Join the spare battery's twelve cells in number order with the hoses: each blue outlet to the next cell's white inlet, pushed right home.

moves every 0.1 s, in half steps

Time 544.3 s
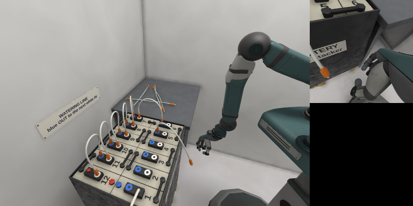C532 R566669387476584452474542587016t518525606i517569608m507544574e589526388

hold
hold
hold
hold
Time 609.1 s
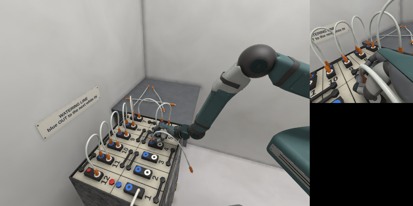C532 R495638387419553474469500595001t517534607i519555609m507543574e577531361

Rt501510495i502490494m500500498
Rt503520487i505481486m500500497
Rt504527481i506476480m500500497
Rt504526482m500500497
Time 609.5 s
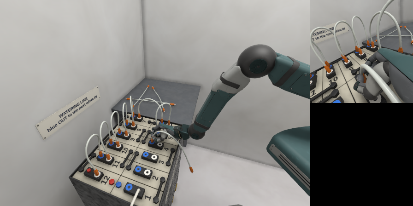C532 R495638387419553474469499595000t518536605i519554607m507543572e577531361

Rt503523486i505479484m500500497
Rt504525483i506477481m500500497
Rt503522486i505479484m500500497
R493498501t502518489i504481487m500500497
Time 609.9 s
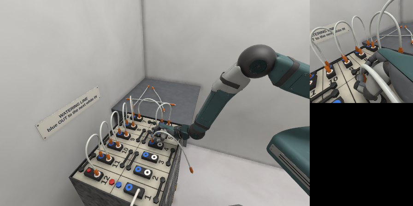C532 R495638387419553474469499595000t518537605i519554607m507544568e577531361

R485498499t502515492i503484491m500500497
Rt501512494i502487493m500500497
R494500499500500500500m500500497
R498504499i502487492
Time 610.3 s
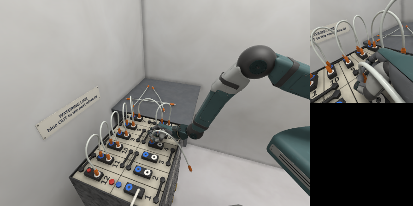C532 R493638387419553473469500595000t518536606i520554608m507544564e577531361

R499510497
R499516497t502514493i502486491m500501499
R502522496t502517491i503483489
R502528496499500497500t502519489i503481487
